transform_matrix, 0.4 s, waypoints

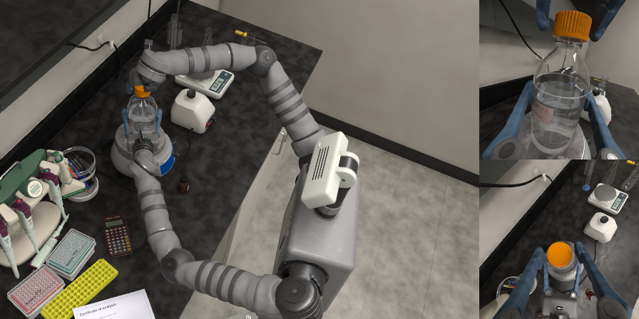R 659 -337 341, 30 -49 -82, -85 -53 1, 67. L 658 -337 216, 36 -93 -5, -93 -36 -1, 104. Camera 234 866 1478, 3 -66 -75, -97 -22 15
right matrix: 0.436 -0.847 0.305 0.659 -0.689 -0.532 -0.493 -0.337 0.579 0.005 -0.815 0.341; gripper: 0.067
left matrix: 0.011 -0.934 0.358 0.658 -0.045 -0.358 -0.933 -0.337 0.999 -0.006 -0.046 0.216; gripper: 0.104

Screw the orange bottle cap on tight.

right matrix: 0.750 -0.398 0.528 0.659 -0.325 -0.917 -0.229 -0.338 0.575 0.000 -0.818 0.341
left matrix: 0.017 -0.936 0.350 0.658 -0.045 -0.351 -0.935 -0.338 0.999 0.000 -0.048 0.216; gripper: 0.085
